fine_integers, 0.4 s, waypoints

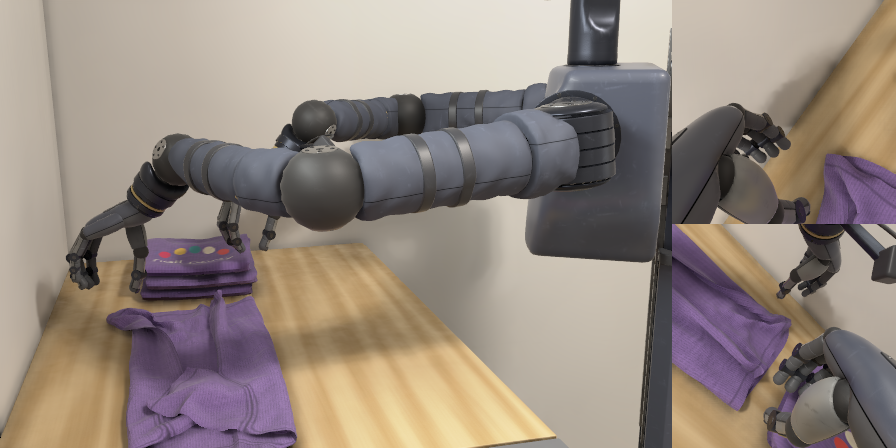R 558 127 907, 6 3 -100, 76 65 7, 23, tips 15 27 124, 21 66 125, 4 66 125, -13 66 121, -28 68 109. L 711 288 880, 8 5 -100, -99 -11 -9, 52, tips 15 -13 124, 21 -80 125, 4 -80 125, -13 -81 122, -27 -83 109. Base. Camera 39 1234 1226, 31 -92 -23, -95 -32 -2
55754,12693,90712,12930,28149,882,2346,1500,2732,12443,2084,6582,12523,427,6574,12479,-1263,6633,12139,-2758,6829,10930,71145,28824,88017,-22765,20329,-443,5179,1504,-1336,12441,2070,-8014,12540,380,-8017,12505,-1260,-8092,12174,-2749,-8287,10894,0,0,0

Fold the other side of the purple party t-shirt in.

55721,12704,90760,12929,28151,891,2329,1554,2683,12456,2107,6609,12497,430,6567,12482,-1259,6672,12156,-2756,6764,10910,72235,27969,87881,-22597,20443,-508,5202,1508,-1374,12447,2108,-8014,12546,384,-8014,12526,-1258,-8104,12173,-2745,-8356,10892,2,0,-1
